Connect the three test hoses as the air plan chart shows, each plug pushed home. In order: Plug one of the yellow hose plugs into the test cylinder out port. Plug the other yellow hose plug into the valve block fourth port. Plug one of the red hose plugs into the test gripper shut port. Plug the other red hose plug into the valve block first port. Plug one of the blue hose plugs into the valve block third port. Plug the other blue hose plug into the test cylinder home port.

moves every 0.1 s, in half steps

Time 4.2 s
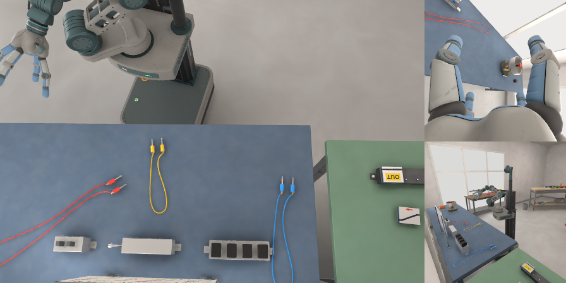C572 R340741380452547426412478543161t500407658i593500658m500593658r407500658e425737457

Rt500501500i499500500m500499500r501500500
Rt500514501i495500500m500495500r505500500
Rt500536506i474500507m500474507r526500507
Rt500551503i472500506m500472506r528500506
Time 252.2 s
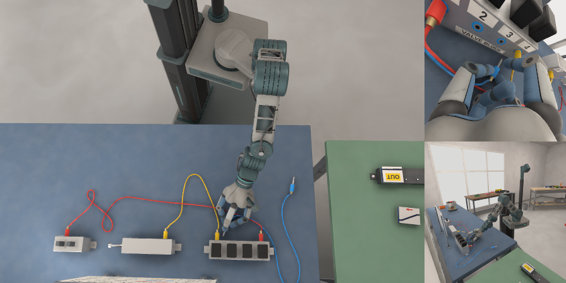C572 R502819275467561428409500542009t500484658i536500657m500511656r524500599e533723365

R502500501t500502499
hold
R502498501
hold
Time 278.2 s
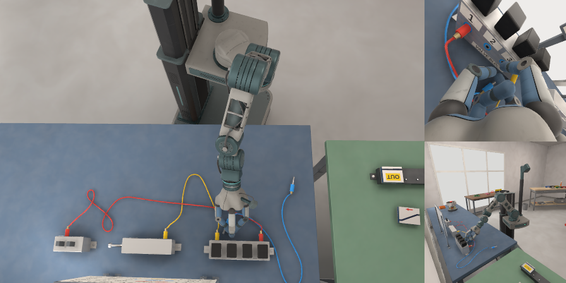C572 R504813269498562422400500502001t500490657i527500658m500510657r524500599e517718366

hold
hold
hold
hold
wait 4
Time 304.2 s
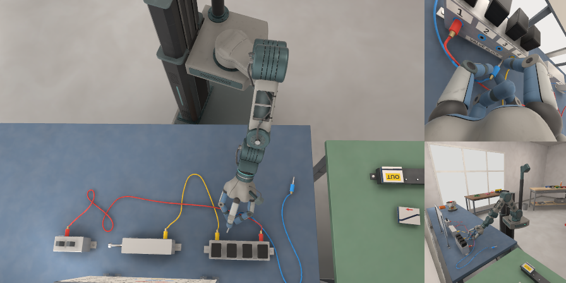C572 R505810278474562426406500533011t500481658i536500657m500511656r524500599e532716373

R499498509500492500500
R495494518500484500500
R495490528500474500500
R496490531501468498500
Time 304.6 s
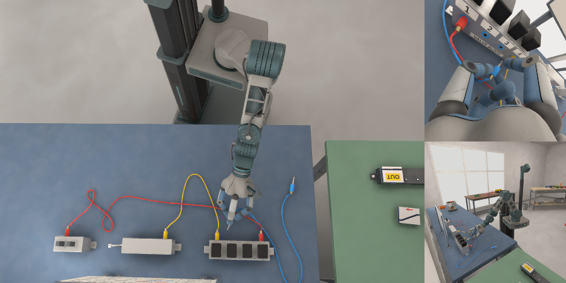C572 R504809281482562424403499523011t500481658i536500657m500511656r524500599e528714376

R494494523501464498500
R494500505498466499500
R495508482498478499500
R498516467
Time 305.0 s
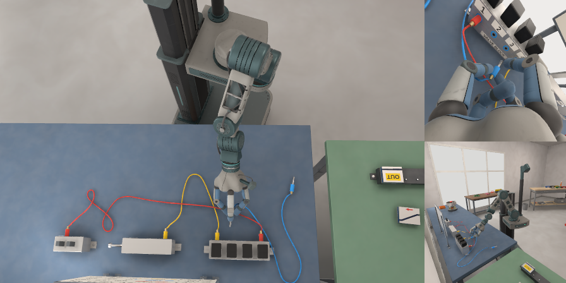C572 R503809283498562421400500502011t500481658i536500657m500511656r524500599e518713376

R502512475501496498500
R500504490
hold
hold
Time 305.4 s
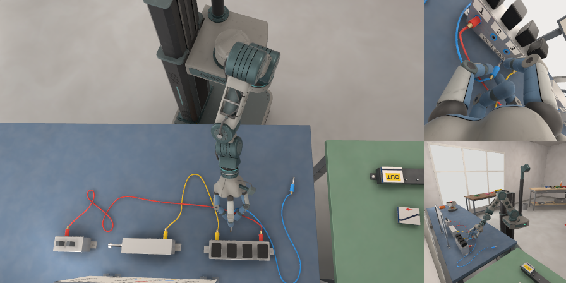C572 R504811279500562422400500500011t500481658i536500657m500511656r524500599e516714373

hold
hold
R501500484
R502500468
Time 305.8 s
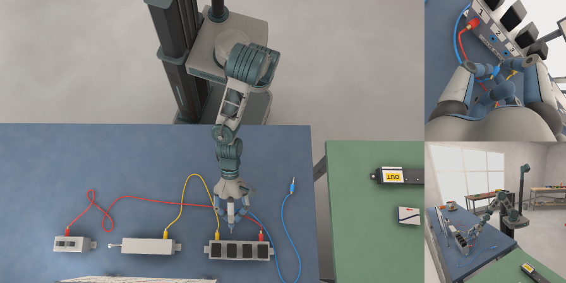C572 R504811277500562422400500500011t500481658i536500657m500511656r524500599e516715372

R501500467500502500500
R500500478
R500498486
R500500486
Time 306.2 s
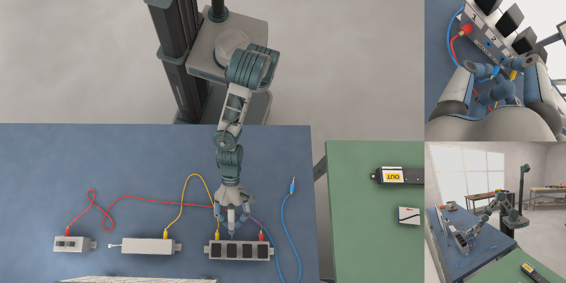C572 R504811272500562422400500501011t500481658i536500657m500511656r524500599e517716369

R499500487
R501498488
hold
R499502497
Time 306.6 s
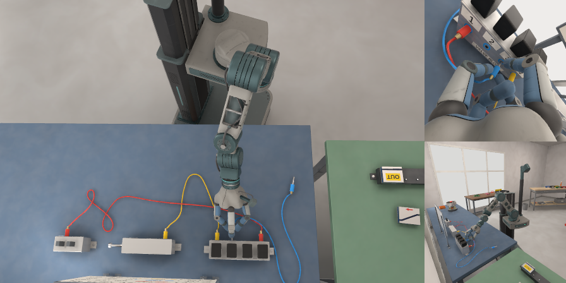C572 R504811270500562422400500501011t500481658i536500657m500511656r524500599e517717368

R499506497
R499508497
R501508498
R500502500
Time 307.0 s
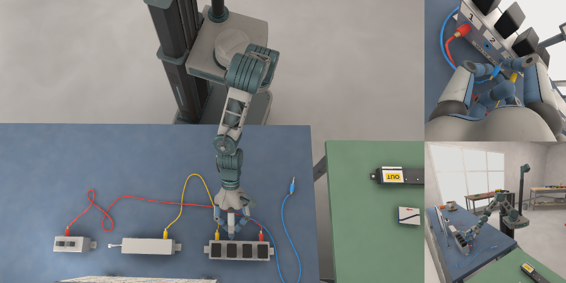C572 R504812270500562422400500501011t500481658i536500657m500511656r524500599e516718367

hold
hold
R500500500
hold
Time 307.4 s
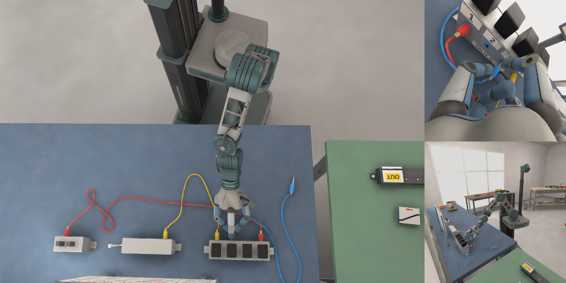C572 R504812270500562422400500501011t500481658i536500657m500511656r524500599e516718367

hold
R500502500t500501500
R502502501500502500500
R501504506
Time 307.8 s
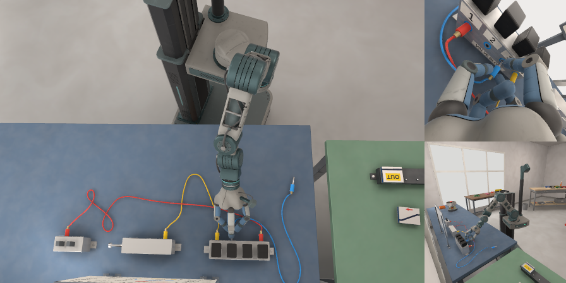C572 R504812270499562422400500501011t500481658i536500657m500510656r524500599e516718367

R502504508
R500506510
R500506510
hold
